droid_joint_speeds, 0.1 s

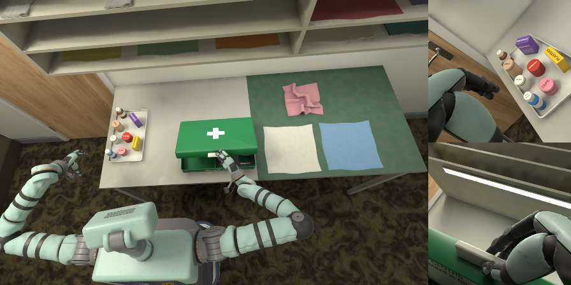R joints 32 103 -56 133 81 57 -19, 463 -255 199, 67 61 -42, 50 6 87, 5, tips 13 30 104, 19 47 105, 4 48 104. L joints 7 95 31 126 114 -95 70, 427 363 266, 0 0 -100, -100 0 0, 81, tips 13 10 103, 18 -89 104, 3 -90 105. Torso joints 181. Base. Camera 95 -298 1209, 39 6 -92, -3 -100 -7

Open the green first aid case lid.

[0.30, 0.18, 0.17, 0.01, 0.69, -0.57, 0.32, 1.00, 0.000, 0.000, 0.000, 0.000, 0.000, 0.000, 0.000, 0.000, 0.000, 0.00, 0.00, -0.01, -0.01, 0.00, 0.01, -0.01, 0.00, 0.000, 0.000, 0.000, 0.000, 0.000, 0.000, 0.000, 0.000, 0.000, 0.000, 0.000, 0.000, 0.00]
